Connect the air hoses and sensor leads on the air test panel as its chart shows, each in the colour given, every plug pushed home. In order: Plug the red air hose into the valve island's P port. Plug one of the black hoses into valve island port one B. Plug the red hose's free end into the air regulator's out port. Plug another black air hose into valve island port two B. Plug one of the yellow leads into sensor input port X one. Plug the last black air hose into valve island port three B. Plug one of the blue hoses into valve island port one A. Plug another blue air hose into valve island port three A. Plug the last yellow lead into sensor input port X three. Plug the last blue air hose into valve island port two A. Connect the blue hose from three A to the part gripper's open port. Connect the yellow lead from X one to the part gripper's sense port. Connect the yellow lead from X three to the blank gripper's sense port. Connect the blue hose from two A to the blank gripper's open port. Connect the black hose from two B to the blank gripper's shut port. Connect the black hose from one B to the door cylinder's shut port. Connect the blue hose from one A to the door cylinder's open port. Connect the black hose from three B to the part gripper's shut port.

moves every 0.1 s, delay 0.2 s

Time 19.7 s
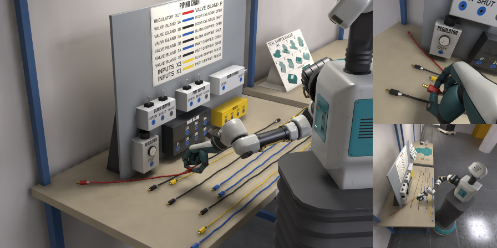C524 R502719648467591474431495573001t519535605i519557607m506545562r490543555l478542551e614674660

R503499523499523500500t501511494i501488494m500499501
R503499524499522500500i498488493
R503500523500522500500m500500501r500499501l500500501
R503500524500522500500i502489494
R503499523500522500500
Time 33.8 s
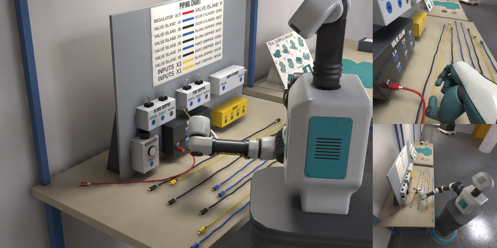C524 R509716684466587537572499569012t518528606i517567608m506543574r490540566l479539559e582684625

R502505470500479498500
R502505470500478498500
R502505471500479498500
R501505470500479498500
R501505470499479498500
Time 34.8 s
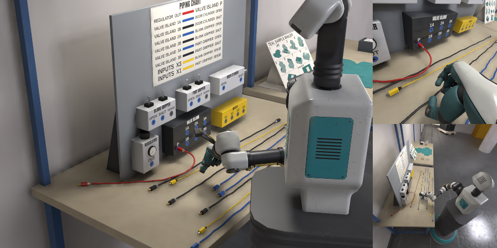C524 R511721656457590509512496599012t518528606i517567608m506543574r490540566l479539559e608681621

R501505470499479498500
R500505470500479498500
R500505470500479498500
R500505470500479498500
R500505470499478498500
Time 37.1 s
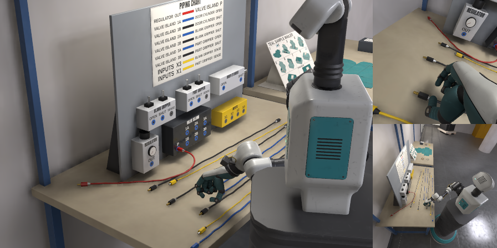C524 R514729616476593473425500566012t518528606i517567608m506543574r490540566l479539559e625679609

hold
R499503498500499499500
R497509495500498499500
R495516493500497500500
R494519491501497500500
R495518493
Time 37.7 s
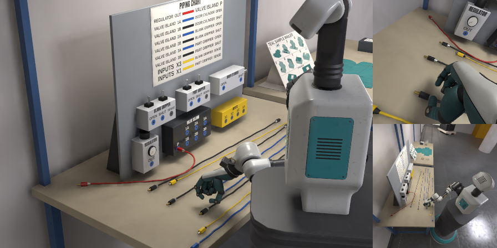C524 R514731616477593473424500565012t518528606i517567608m506543574r490540566l479539559e624681607

R496516494500499500500
R498512497
R498508498
hold
hold
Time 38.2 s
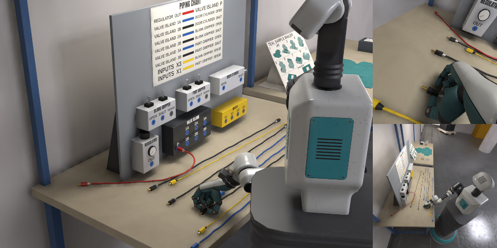C524 R512740613478593472422500563012t518528606i517567608m506543574r490540566l479539559e621686598

hold
Rt500504501i501496501
hold
Ri500496501
Rt499502500i500495500
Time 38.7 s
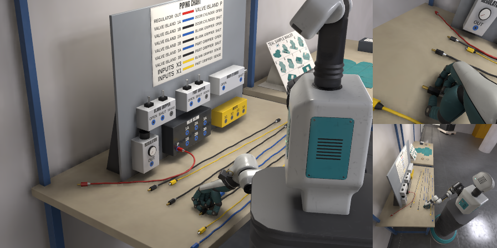C524 R512740613477593472422500563009t518530606i518564608m506543574r490540566l479539559e621686597

Rt499502500i500495500
R500502499500500499500t499498500i500497500
Rt500507497i501492496m500500499r500500499l500500499
Rt502517491i504484490m500500497r500500497l501500497
Rt503524486i505479485
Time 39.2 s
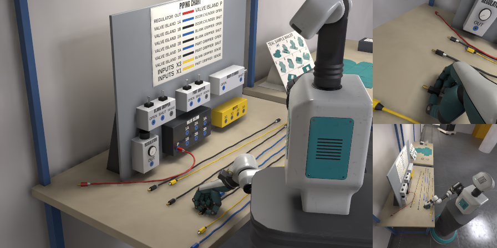C524 R512740613477593472422500563005t518531606i518560608m507543574r490540566l479539559e621687597

Ri504481487m500500497r500500497l501501497
Rt503524486i505479487m500500497r500500497
Rm500500497l500500498
Rm500500497r500500497l500500498
Rt502523485i505478485m500500497l500500498
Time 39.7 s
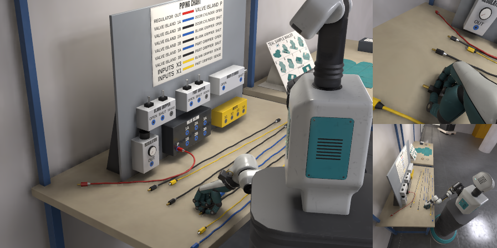C524 R512740613478593472422500563001t519535605i519558606m507543569r490540561l479540555e621687597

hold
Rm500500497r500501498l500501498
R499498499
R499495499
R499488500500501500500m500501499r500501498l500501499
R498480502500503500500t502520487i504481487m500501499
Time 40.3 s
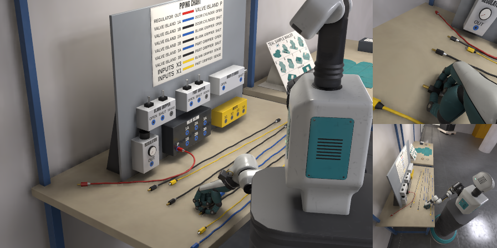C524 R512740613478593472422500563000t518535605i519558607m507543564r490541558l478541552e621687597

R497472504499506500500t501515491i503484491m500501498r500501498l500501498
R496466507498509499500t501511494i502488494m500501498
R493465513498513499500t501510494i501490494r499501499
R491467520497517499500i502490495r499502500
R489474528497519499500t502514492i503487493m500500501l500500501
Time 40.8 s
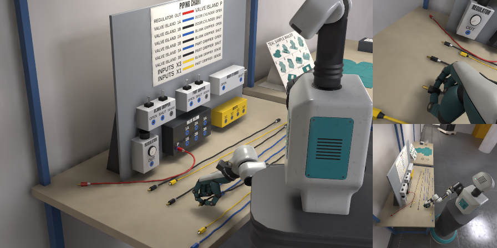C524 R511731615476593473427501568002t518535606i519558607m507545562r490542555l478542550e621684602

R488480535497521498500t502511494i502490495r500501500
R488489541497521498500
R489494545496521498500
R491497547496521499500
R493497548496522499500
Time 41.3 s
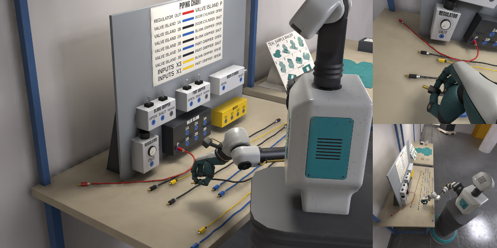C524 R506719629470592476451507587002t518534606i518558607m507545562r490544555l478542550e614679620

R497498548497522499500
R499497548497521498500
R501497548497521498500
R503497548497521499500
R506498548497521499500
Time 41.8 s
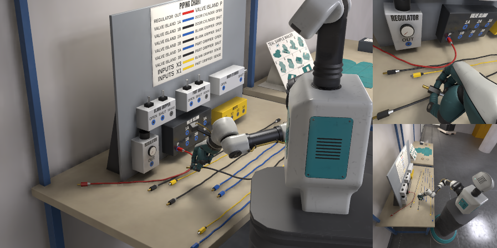C524 R504719652464592481484514598002t518534606i519558607m507545562r490544555l478542550e606665639

R508498548497521498500
R510498547496521498500t502513493i502489494
R511497546496521499500t502511494i502490495
R513498546497521499500
R514499546497521498500
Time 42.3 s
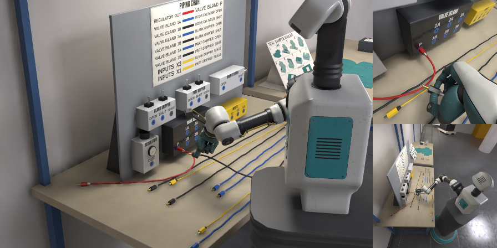C524 R506719676461591489518520596002t518534606i518558607m507545562r490544555l478542550e599651649

R514502543497520498500
R512505540497518499500
R506509534498515499500
R499511529499511499500t501514492i502488494
R491513521499507499500t502516490i503485492
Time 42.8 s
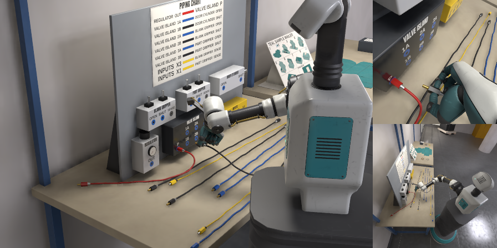C524 R512720698460592496549525584002t519534606i519558607m507545562r490544555l478542550e594653649

R485513517t502519488i502483489
R484511512t503521487i502481488
R485508509t503523485i504480487
R489505506t504524484i505479485
R492503503t503522485i504480486
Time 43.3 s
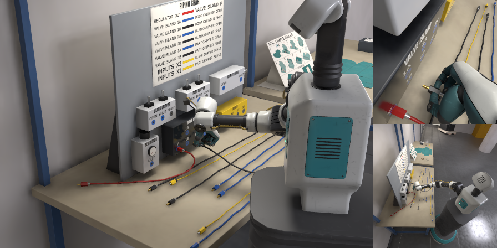C524 R509726709461592498558526577001t518535605i519557607m507545562r490544555l478542550e578668641

R496501501t503520487i504482488
Rt502516491i503486492m500500499r500500499l500500499
Rt501511494i502489495
Rt501510494i502490495l501500500
hold
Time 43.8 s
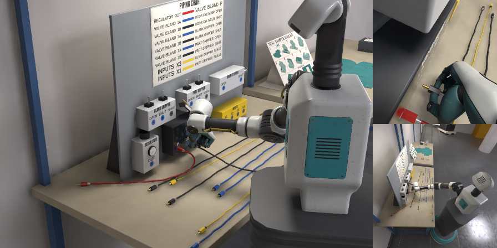C524 R505729712461592499558526577001t519535605i518558607m507545562r490544555l478542550e571671638

hold
R501497499
R502497499
R502496499
R502497499
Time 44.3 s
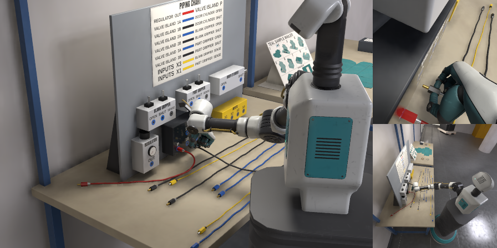C524 R505728711461592499558526577002t519534606i519558608m507545561r490543555l478542550e571671638

hold
hold
hold
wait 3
R499498502500501501500
R496499504
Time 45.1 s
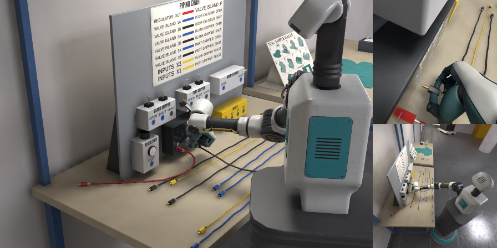C524 R506728712461592499558526577002t519534606i519558608m507545561r490543555l478542550e572671639

R494499505
R493499504501500500500
R494498504
R494498503
hold
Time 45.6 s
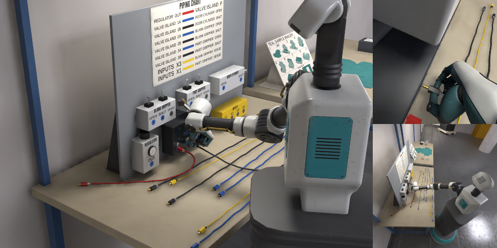C524 R503728714460592500559526577002t519534606i519558608m507545561r490543555l478542550e567671638

Rt503513493i503487493m500500501r500500501l500500501
Rt503516491i503485491
Rt504518489i504483489
Rt504521487i505481487
R497497500500501500500t504524484i505479485
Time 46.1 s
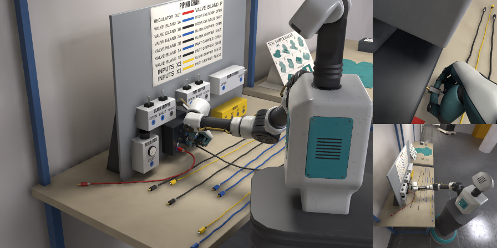C524 R502728715460592500559525577002t518535605i518558607m507545562r490543556l478542551e565671637

R495497500500503500500
R493497501500505501500t504525484i505477485
R491497502500504501500i505477484
R491496502500503500500
R489495502
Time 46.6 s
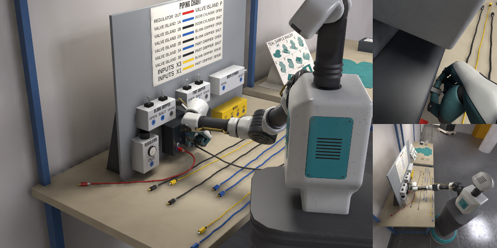C524 R501729715460592501562526574001t517536605i518558607m507545562r490543556l478542551e562671636

R488496502501501500500
R488496501501501501500
R489496501501501501500
R489495500t506522485i505476483
R492496499500500500500
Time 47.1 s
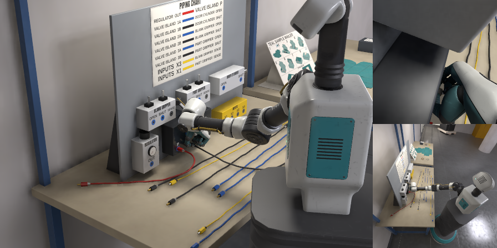C524 R500728716460592503565526572000t515537605i518558608m507545562r490543556l478542551e556670635

hold
hold
hold
R494496497
R497496496
R499497495
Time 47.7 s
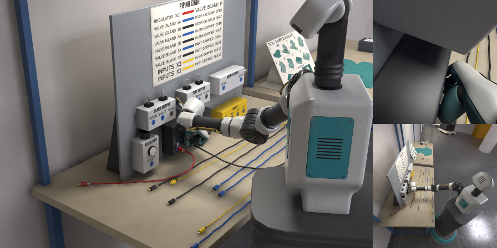C524 R499728716461592503566525571000t515537604i519558608m507545562r490543556l478542551e555670635

R501497494
hold
R500497495
hold
hold
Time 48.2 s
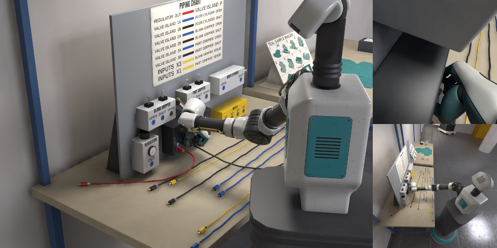C524 R500728716461592503565526571000t517537605i519558608m507545562r490543556l478542551e559671636

R501497498
hold
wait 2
R501498498
hold
hold
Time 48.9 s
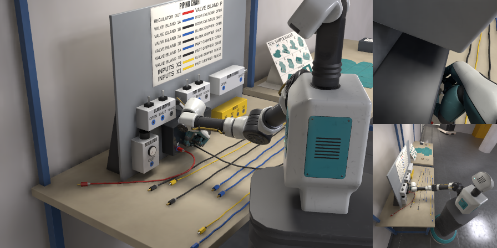C524 R500728716461592503565526572000t517537605i519558608m507545562r490543556l478542551e558670636

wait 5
Rt503519488i504480486
Rt501508496i501491496
Rt500499500i500501500
R501498498t500497501i500502500
Rt500496500i500504499
Rt500492501i499507499m500499505r500500503l500500502
Rt501492501i499507499m500499506r500498506l501498505
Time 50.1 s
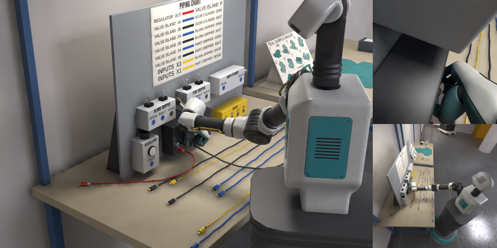C524 R500728716461592503565526572003t517535606i518560609m507545562r490543556l478542551e558670636

Rt501497500i500503500m500500506r500496505l501497506
R501497499m500500506r500498505l500499503
R502494497i500499500m500500505r500500502l500500502
R503490494t500501500m500499504r500500502l500500502
R506485490r500500502
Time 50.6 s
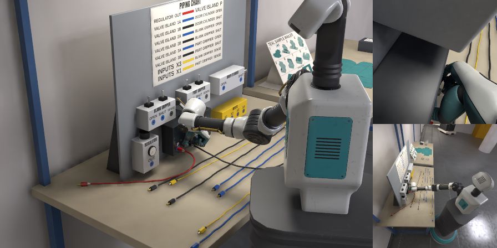C524 R500729716460592503565526572013t517527606i518567607m507544570r490540562l478540556e558670636

R510482487r500500502
R515479480r500500502l501500501
R518479472
R521481462500500501500
R523484455
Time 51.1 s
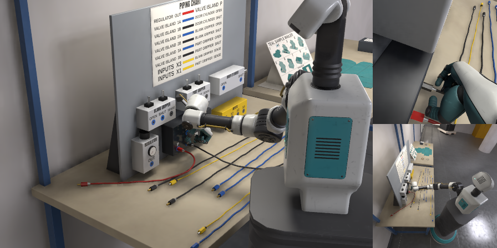C524 R503722711460592503565525572012t517528606i518566607m507543574r490540565l478540559e569670639

R522488455
R519490460
R513492470
R508495478499500499500
R504497488
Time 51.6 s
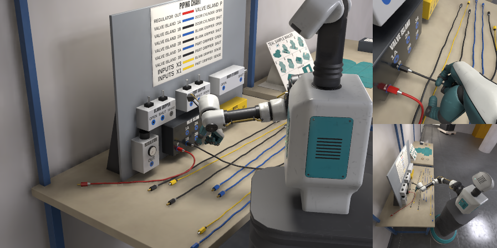C524 R513716693459591504565525572012t517528606i518566607m507543574r490540566l479540559e593654649

R501498494
hold
hold
hold
B502502504
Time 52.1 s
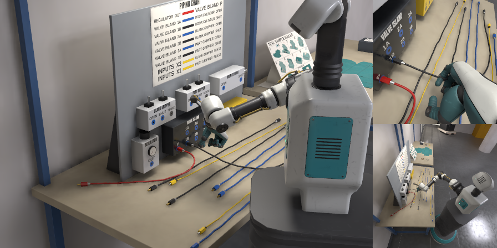C524 R516715687460592504565526571012t517528606i518566607m507543574r490540566l479540559e595641654

B508509517
B517518535
B524526551
B529531559
B529532560
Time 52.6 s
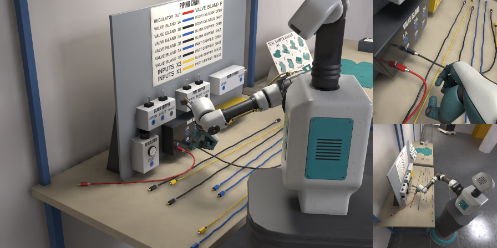C524 R502715679459591501560526576012t517528606i518566607m507543574r490540566l479540559e585641652

B524527550
B516519535
B507508516
hold
hold
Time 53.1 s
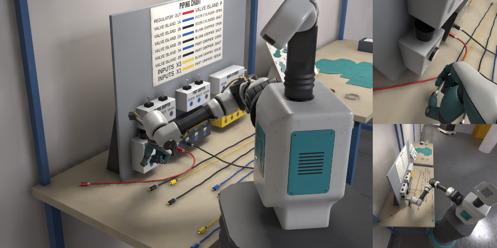C524 R462715651461592495547525585012t517528606i518566607m507543574r490540566l479540559e549641638

hold
hold
hold
hold
hold
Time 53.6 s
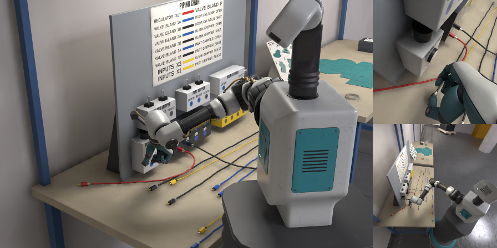C524 R464715652460592494547526585012t517528606i518566607m507543574r490540566l479540559e549641638

hold
R498498497501498500500
R494496492502496500500
R488494485503493500500
R483493481505490500500
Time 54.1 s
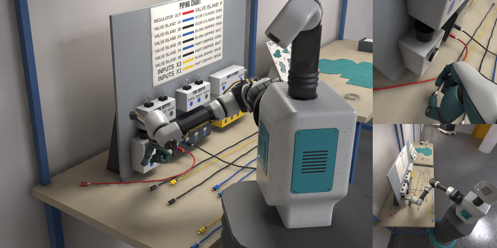C524 R463715652461592494545525585012t517528606i518566607m507543574r490540566l479540559e549643638

R477492475506486500500
R473491470507484500500
R470489466508482500500
R469489465509482500500
R468489466509481500500
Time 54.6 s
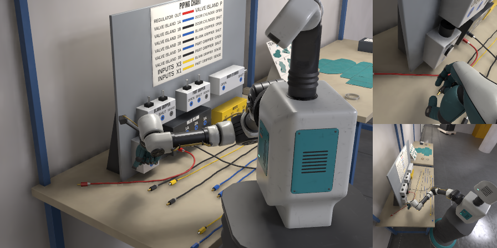C524 R454712641462592494527517595012t517528606i518566607m507543574r490540566l479540559e547667625

R468490467509481500500
R467490474508483500500
R467491482506486500500
R466493494505489500500
R466494505503492500500
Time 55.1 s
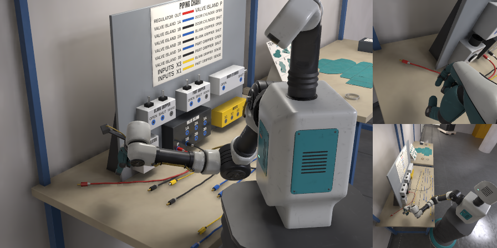C524 R439707627464593496498504600012t517528606i518566607m507543574r490540566l479540559e535685603

R465496517502496501500
R464496525
R466497529
R469496531
R474496533
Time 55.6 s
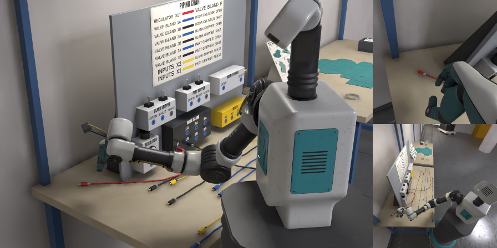C524 R421706633465593495488500599012t517528606i518566607m507543574r490540566l479540559e520684597

R479496534
R485497534
R489497533
R493497529
R495497524
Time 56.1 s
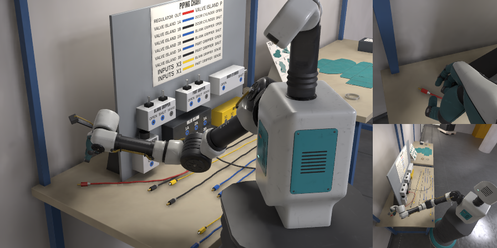C524 R410705648465593495488501599012t517528606i518566607m507543574r490540566l479540559e506674597

R497498516
R499497511
hold
R501497502
hold
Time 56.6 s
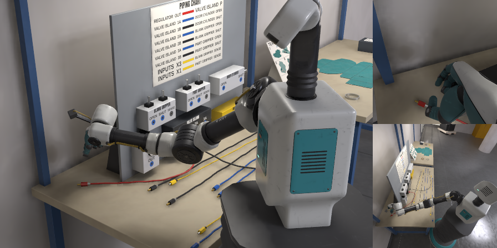C524 R407705658464593495489500599012t517528606i518566607m507543574r490540566l479540559e501668599

hold
hold
R502500499
R502506499e499507501
R502515499e499516501
R501524499e499524501
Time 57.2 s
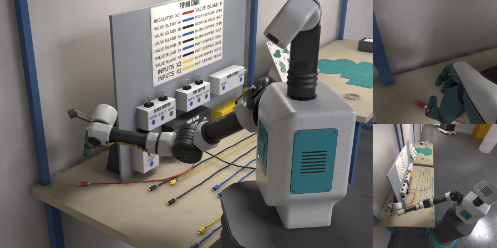C524 R407705658464593496489500599012t517528606i518566607m507543574r490540566l479540559e500668599

R501527499e499526501
R501524499e499525501
R501520499e499524502
R501519499e499524502
R502520499500500499500e499524502
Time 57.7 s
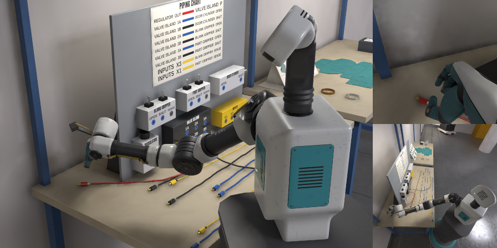C524 R407718658464593496489500599012t517528606i518566607m507543574r490540566l479540559e501678599

R502520499e499525503
R501519499e500526503
R501516499e501527505
R501508499500500501500e501519505
R501500499
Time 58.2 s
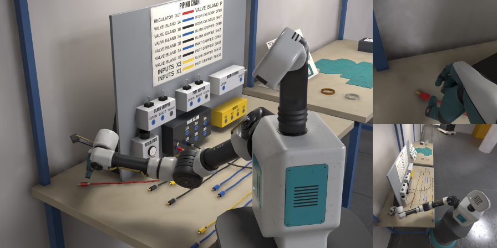C524 R407729658465594496489500599012t517528606i518566607m507543574r490540566l479540559e501690601

hold
hold
hold
hold
R499503499
